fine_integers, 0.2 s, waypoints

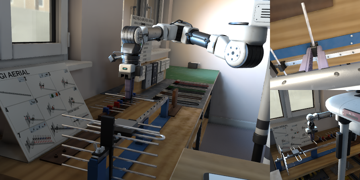R 630 131 176, 0 -1 -100, 0 -100 1, 13. Base. Camera 282 1065 410, 32 -92 -21, -94 -34 6
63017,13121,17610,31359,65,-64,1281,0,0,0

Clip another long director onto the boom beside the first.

59464,18460,17742,31390,83,-126,0,-1,-1,-1
